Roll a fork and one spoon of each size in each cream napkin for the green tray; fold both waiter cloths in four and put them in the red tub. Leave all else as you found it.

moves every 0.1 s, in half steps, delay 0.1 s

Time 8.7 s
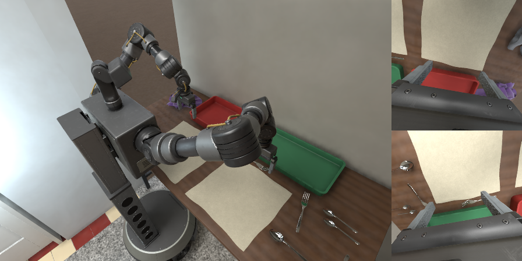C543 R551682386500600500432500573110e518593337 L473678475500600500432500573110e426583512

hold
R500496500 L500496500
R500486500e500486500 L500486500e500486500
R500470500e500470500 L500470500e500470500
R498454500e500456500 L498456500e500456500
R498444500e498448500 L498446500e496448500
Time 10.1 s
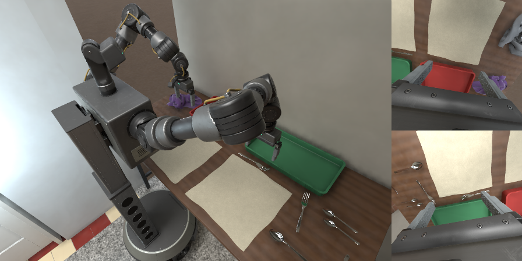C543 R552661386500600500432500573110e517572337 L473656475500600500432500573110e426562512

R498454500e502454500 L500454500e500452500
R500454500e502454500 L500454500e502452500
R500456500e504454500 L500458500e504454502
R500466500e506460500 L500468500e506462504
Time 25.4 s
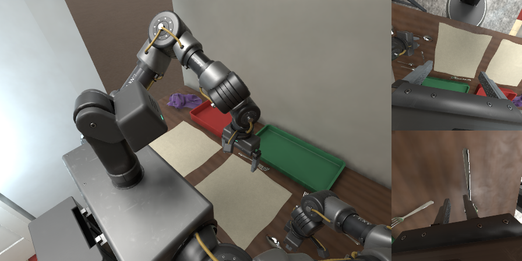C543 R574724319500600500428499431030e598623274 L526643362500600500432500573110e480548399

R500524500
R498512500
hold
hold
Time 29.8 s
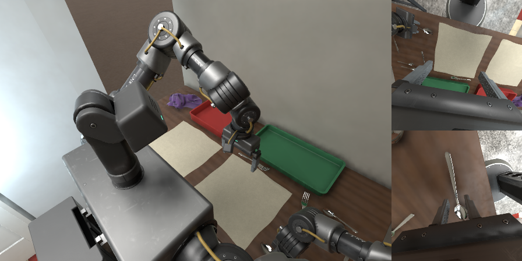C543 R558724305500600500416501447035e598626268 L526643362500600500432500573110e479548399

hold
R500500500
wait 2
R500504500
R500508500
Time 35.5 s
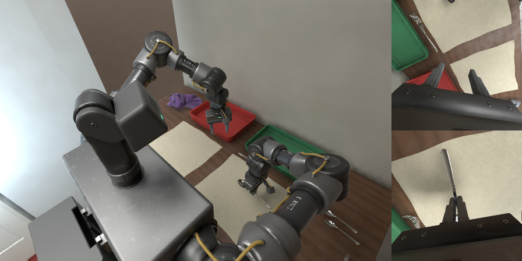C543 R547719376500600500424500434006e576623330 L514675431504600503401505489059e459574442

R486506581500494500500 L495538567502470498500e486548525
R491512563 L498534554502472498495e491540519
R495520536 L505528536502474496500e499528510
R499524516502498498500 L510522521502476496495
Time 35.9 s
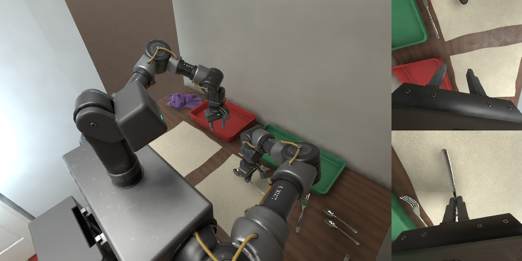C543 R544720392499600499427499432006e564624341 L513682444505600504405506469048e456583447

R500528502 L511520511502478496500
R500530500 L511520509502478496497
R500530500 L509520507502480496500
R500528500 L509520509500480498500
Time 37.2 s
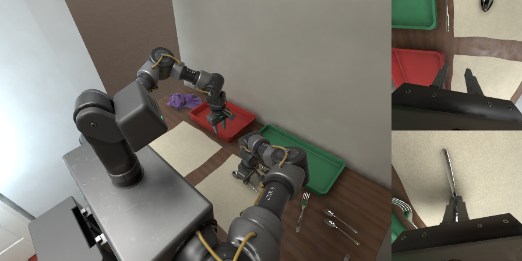C543 R544730394500600500428500431006e560631343 L516690449508599507417510446040e457590448

R500504500500500500510
R500502500500500500507
hold
hold
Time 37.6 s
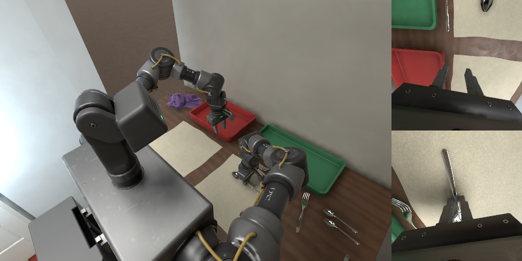C543 R544731394500600500428500431016e560631343 L516690449508599507416510446040e457590448

R500500500500500500509
hold
hold
hold
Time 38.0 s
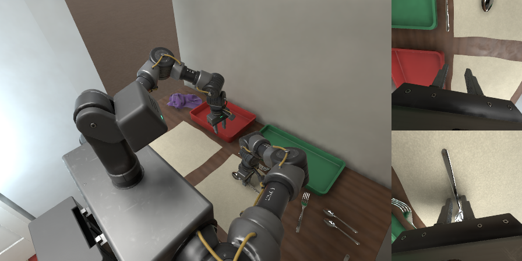C543 R544731394500600500428500431022e560631343 L516690449508599507416510446040e457590448

R500500500500500500504
hold
hold
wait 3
R500492498 L502500500500498500500
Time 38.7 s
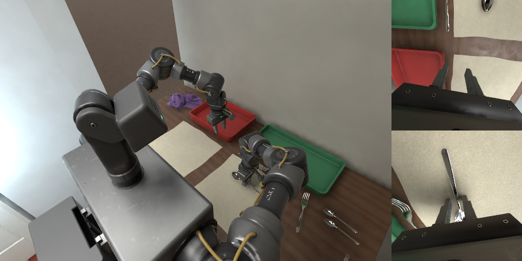C543 R544731394500600500428500431026e560631343 L516690449508599507416510446040e457590448

R500484498 L504502498
R502472500e508474501 L506506498502496500500
R500462500 L508508495502494498500
R502454498 L512510495502494498500
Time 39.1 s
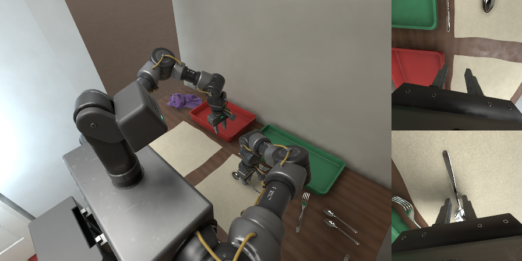C543 R544727394500600500428500431026e561629343 L517690449508599508417511445040e458591447

R506452494 L514510493500494498500
R523460482500502500500 L519514491500494498500
R544470467 L525516486500492498500
R565478451500502500500 L535520483502492498500
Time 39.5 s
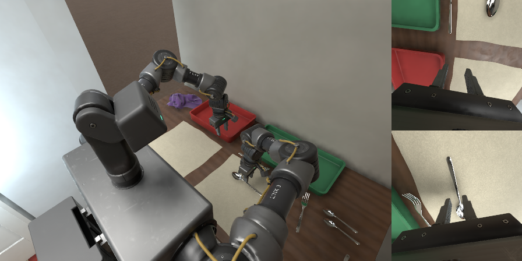C543 R546719392500600500427500431026e564623342 L520693448509599508420512441040e460593447

R580484442500502500500 L541522479502490498500
R589488433498504500500 L542526477500492498500
R589490433e559482433 L542524477500492498500
R589490433498504500500e555478430 L541524479500492498500
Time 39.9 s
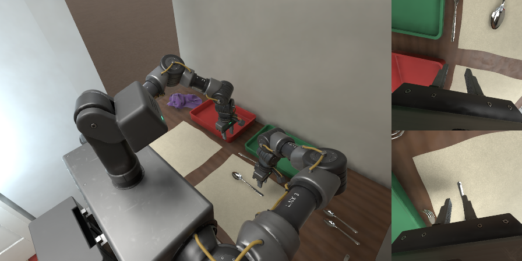C543 R561716381500600500426500433026e576620331 L527697444509599509424513437040e467597444

R589490433e551480432 L541524479502490498497
R589492433500502500500e549486426 L541526479500492498500
R591496433500502500500e543490431 L543526479500494498500
R593500433e537488433 L541526479500496498500
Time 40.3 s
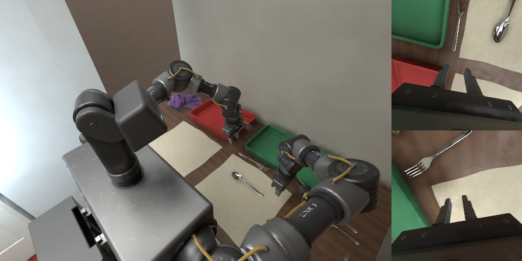C543 R578715369500600500425500434026e586616318 L535702440510599509427514433037e474601439

R592500437500502500500e531490433 L538524477502496498496
R592504437e528494442 L536526477
R592504437 L536526477
R594502437 L539524479
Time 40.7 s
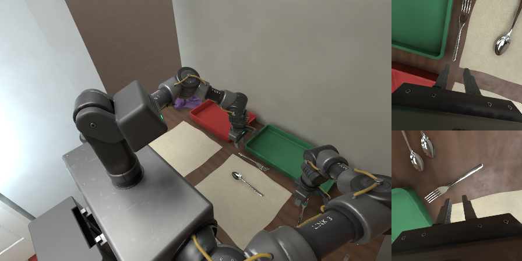C543 R595715357500600500424500435026e592615305 L542707436510599510429514431033e481606434

R594502437500502498500 L539524479500498498496
R592504437 L536526477
R592504437500502500503 L537524479
R588506439 L535526479502498500500
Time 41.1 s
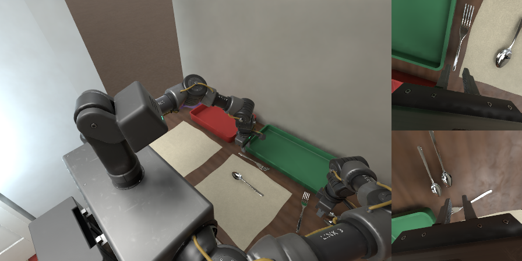C543 R613716344500600500424500435026e595615296 L549711432511599510430515430029e487611427

R582508444 L535526481
R567514455 L529530484
R548522468 L521532490500500498500
R525530484 L510536497
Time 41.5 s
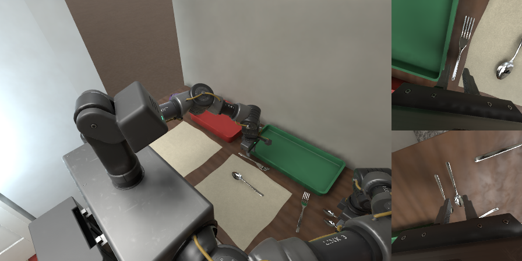C543 R626717335500600500424500435029e597616291 L555716429510599511430515430029e493617420

R508532493 L502534502
R500526500 L500528502
R500518500 L502518500
R500510500 L502510498
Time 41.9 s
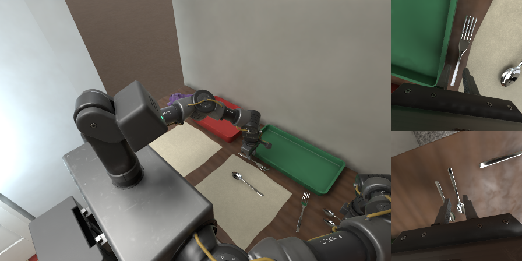C543 R629723333500600500424500436029e596621292 L556722429511599511431515430029e495622417

hold
hold
hold
hold
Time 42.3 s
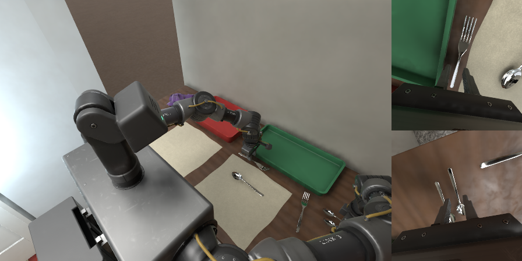C543 R629724333500600500424500436029e596622292 L557723428511599511430516430029e495624416

hold
R500502500 L498502502
R500506500 L498506502
R498514500500498498500 L498514502
R498520498 L498518502500502502500
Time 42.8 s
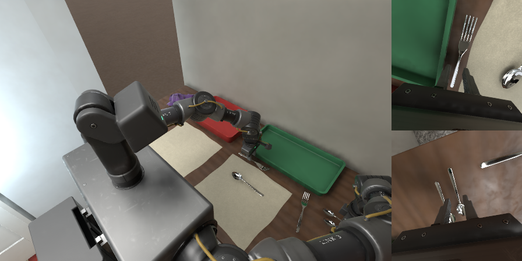C543 R629725333500600500424500436029e596622293 L556724429511599511431516430029e495624416

R496524498500496500500e497508508 L496522502
R498524498500496500495 L496522502498502502495e499528490
R498520500 L496522502
R498516500 L496518504
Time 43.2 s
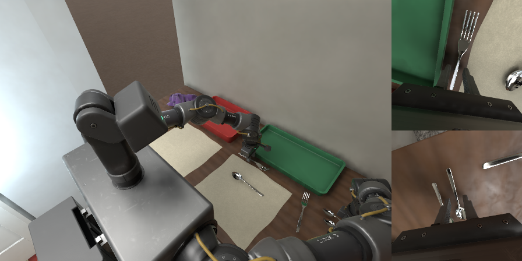C543 R629729333500600500425500434029e595624294 L556728429510599510430515431029e495628414

R498510500500498500500 L498510502500502500495
R498506498500498500495 L500504500
L500500498500500500495
R500500500500500500494
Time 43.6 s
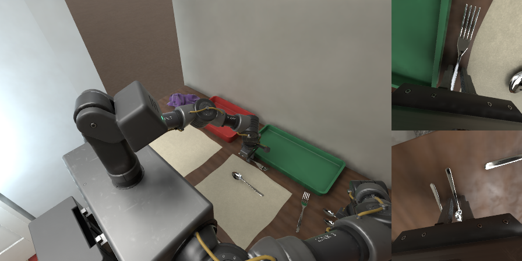C543 R628731333501600500426500433019e595626294 L556730430510599510429514431019e495630413

L500500500
R500500502500500500496 L500500502500500500496
L500500500
hold
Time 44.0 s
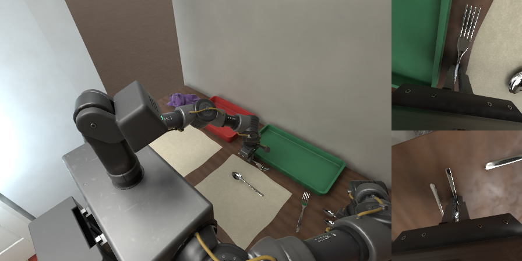C543 R628731333500600500426500433008e595626295 L556730430510599510429514431010e495631413

R500500498500500500497 L500500498500500500497
hold
R498498500 L500500500
hold
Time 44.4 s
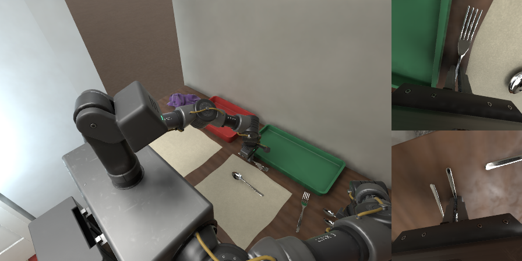C543 R629731333500600500426500433005e595626295 L556730429510599510429514431008e495631413

R500498500500500500497 L500500500500500500497
R500500500500500500504
hold
hold
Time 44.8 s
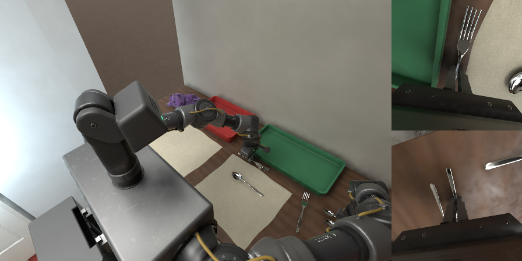C543 R628731333500600500426500433005e595626294 L556730429510599510429514431007e495631413

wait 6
R500494500 L498494500
R500488500 L498488500500498500500
R500476500 L498476500500496498500
R498468498 L500468498500494498500
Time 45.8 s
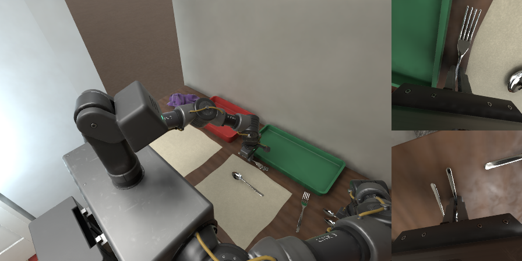C543 R629730333500600500426500433005e595625294 L555729429510599510430514430007e495630414

R498460498 L498460498500494498500
R500458500 L498458496500494500500
R498462500 L496460496498490500500
R496468502 L496466494498484500500
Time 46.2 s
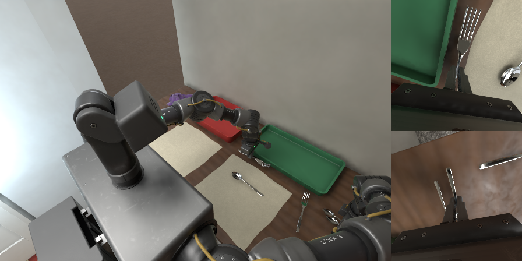C543 R628723333501600500426500433005e596620292 L555722429510599510432515428007e494624417

R490476505 L493474490496474498500
R488482507 L491482483496468498500
R485488509 L489486481494462498500
R485490509 L488488479494460498500
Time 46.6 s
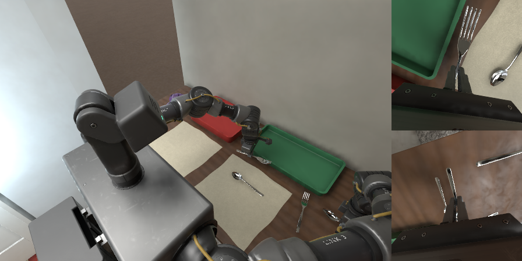C543 R627719334501600500426500433005e597617290 L554718427510599510444513419007e493621420

R485492511 L489488481494460498500
R485492511 L488490479494460500500
R483492511 L491490481494458500500
R483490509 L488490479494458498500
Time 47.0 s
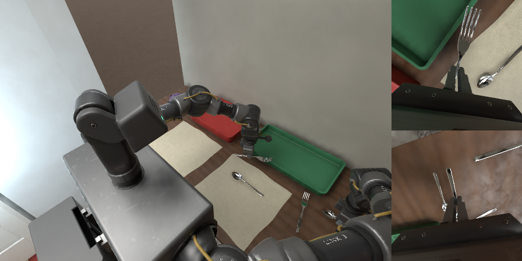C543 R624717336500600500426500433005e597616291 L552715423508599508470510405007e491621422

R485492509 L488490479494458498500
R485492509 L488492479494460498500
R483494509 L490494479496460500500
R483496509 L492496479496460500500
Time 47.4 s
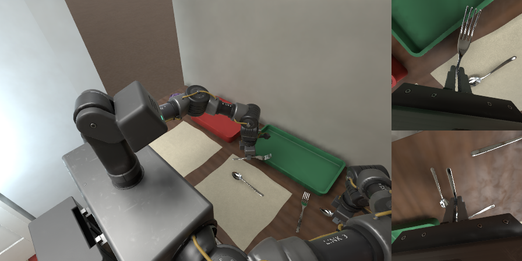C543 R621716338501600500426500433005e597615291 L550714419507600506496506400007e490621423

R484498507 L492498479496458502500
R484498507 L494500478494458502500
R484498507 L494500478496458502500
R484496507 L493500481496460502500e504504494
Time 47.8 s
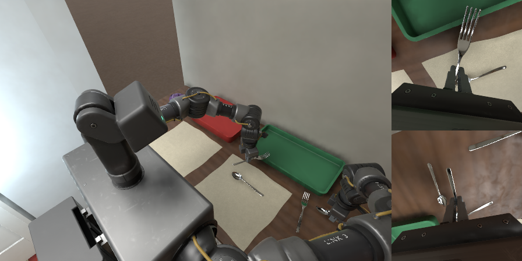C543 R618715339501600500426500433005e597614291 L549713415504600505523504403007e490623423

R483496509 L493500481496460500500e504496498
R482496507 L493500481496458500500e504490498
R482498507 L495498480496458500500e504488498
R484498507 L492500479496458502500e508488493
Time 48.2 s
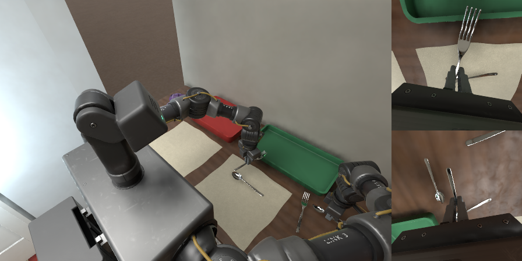C543 R615715341501600500426500433005e597614291 L547713411502600503549502413007e491623422

R485498509 L493498481496460502500e506490496
R485496509 L493500481496460502500e506492496
R482498507 L495500480496460500500e506490498
R482498507 L497502480496458500500e502496498
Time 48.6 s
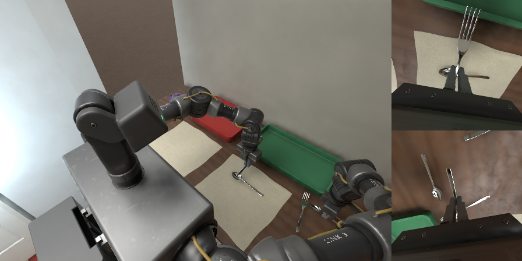C543 R612715342501600500426500433005e597613292 L546713408500600501570501429007e492621421

R482498507 L499502480498458500500e508498493
R482500507 L499504480498458502500e509500489
R483500509 L499504482500460502500e507500489
R484502507 L499502484500458502500e505506492
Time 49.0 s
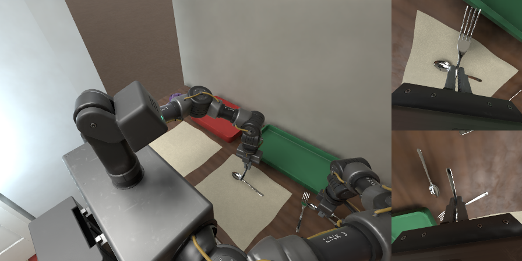C543 R609714344500600500426500433005e596613293 L546714404499600500587500450007e493620420

R484500507 L499504482500458502500e501504492
R482500507 L499504482498458502500e503500492
R482498507 L499504482498458502500e505502492
R482500507 L499502482500458502500e505506492
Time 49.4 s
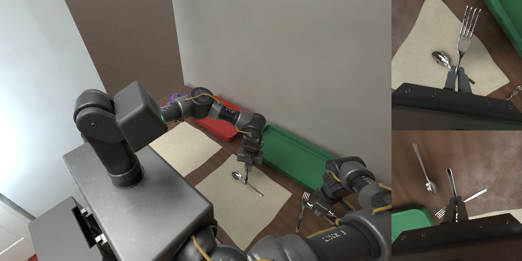C543 R607714345501600500426500433005e596614294 L546715401499600499596501472007e494621418

R484498507 L499504482500460500500e502504496
R485498509 L499504482500460500500e502498496
R485498509 L499504484500458502500e503502492
R483500509 L499504486498458502500e504508494
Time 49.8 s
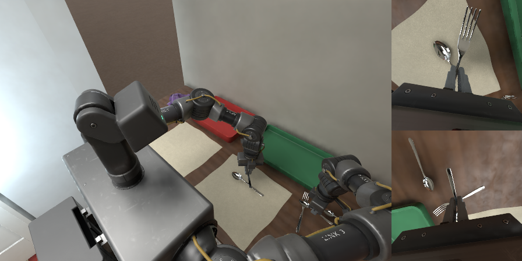C543 R603714347500600500426500433005e596614295 L546716397498600499600502502007e494621417

R482500507 L499506486498458502500e504506494
R482500507 L499508488500458502500e505502492
R483500509502498500500 L499510488500460504500e507504487
R483500509 L501510490500460504500
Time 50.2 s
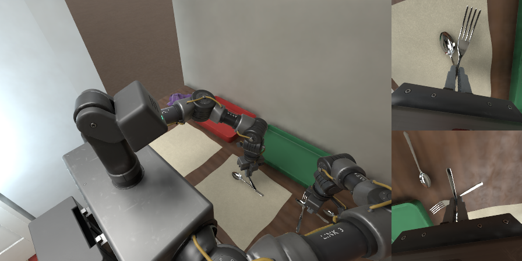C543 R600714348500600500426500433005e595614296 L545717395497600498596503529007e495622416

R483500509 L501510490500458504500
R485498509 L501508490500458502500e505508492
R483498509 L497510492500460502500e506502494
R484498507500498502500 L497508492500464502500
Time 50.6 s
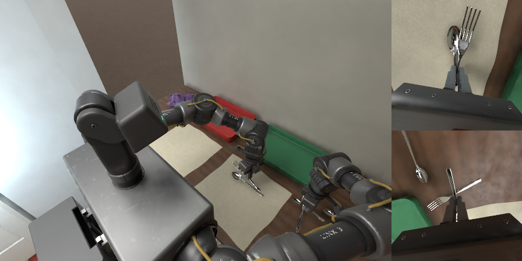C543 R597714350501600501426501432005e595614297 L546719393496600497586505551007e496625413

R486500505 L499506492500472502500
R492500503 L500504494500480502500
R496500502
L500500500500496500500
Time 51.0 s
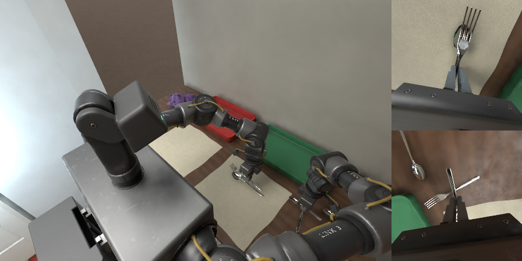C543 R595715351500600501427500432005e595614298 L546720392495600496574506567007e497625412

hold
hold
hold
L500504500
L500506500
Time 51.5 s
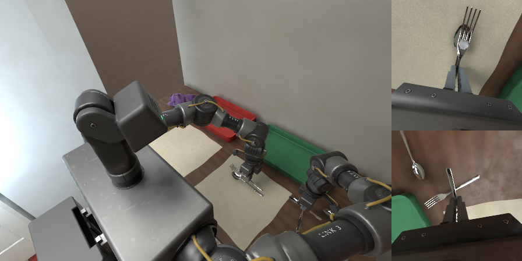C543 R595714351500600501427500432005e595614298 L546720392495600496573506568007e497626412

L500510500
L498510500
L498512498
L500512498
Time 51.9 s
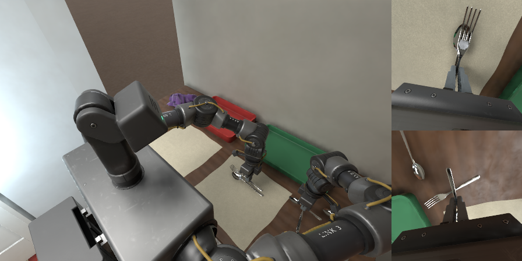C543 R595714351500600501427500432005e595614298 L546722392495600496573506568007e497627412

L500512500
L500512500
L500512500
L500512500
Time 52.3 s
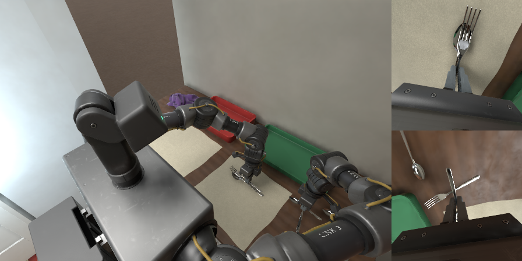C543 R595714351500600501427500432005e595614298 L546724392495600496573506568007e497628411

L500512500
L498512500
L498510500
L500508500
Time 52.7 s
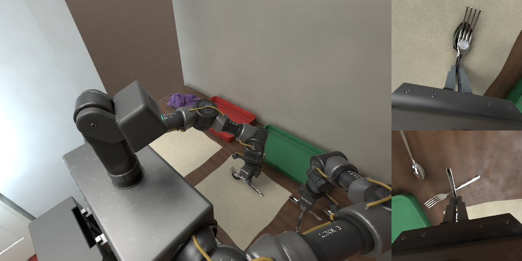C543 R595714351500600501427500432005e595614298 L546727392495600496573506568007e497630410

L500506500
hold
hold
hold
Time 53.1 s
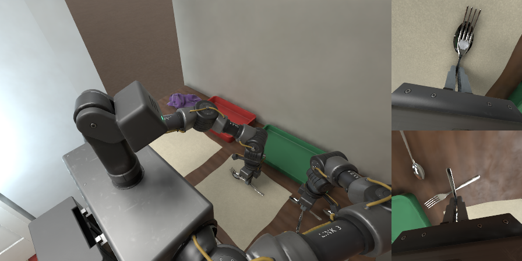C543 R595714351500600501427500432005e595614298 L546728392495600496573506568007e497631410

L500500500500500500505
hold
L500498500500500500508
hold
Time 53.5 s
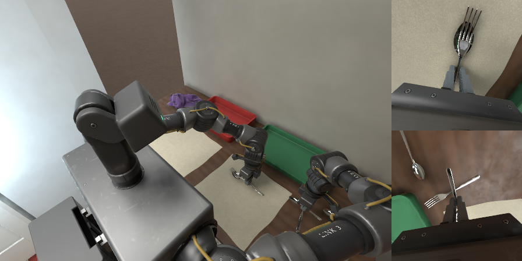C543 R595714351500600501427500432005e595614298 L546728392495600496573506568015e497631410

L500498500500500500505
hold
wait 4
L500496500
L500490500
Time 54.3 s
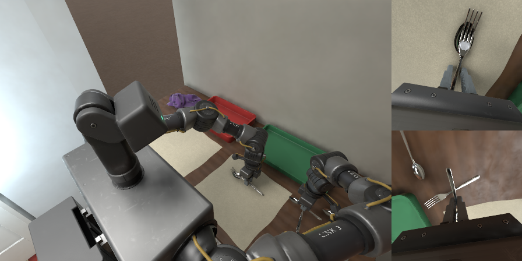C543 R595714351500600501427500432005e595614298 L546728392495600496573506568020e497631410

L500478500
L498468500
L498460500
L500458500
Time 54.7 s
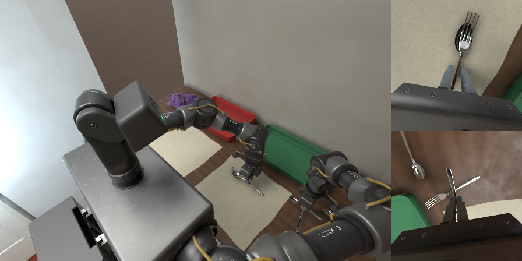C543 R595714351500600501427500432005e595614298 L546723392495600496573506568020e497629411

L500462500
L500468500e500470506
L500476500e502472504
hold
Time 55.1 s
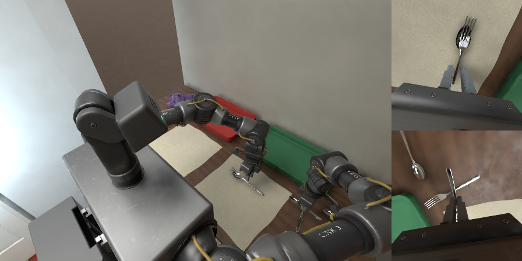C543 R595714351500600501427500432005e595614298 L546717392495600496573506568020e497624413

hold
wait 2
R493500509 L495498512500500498500
R483500515 L486496527502500498500
R468502530 L476494552504498496500
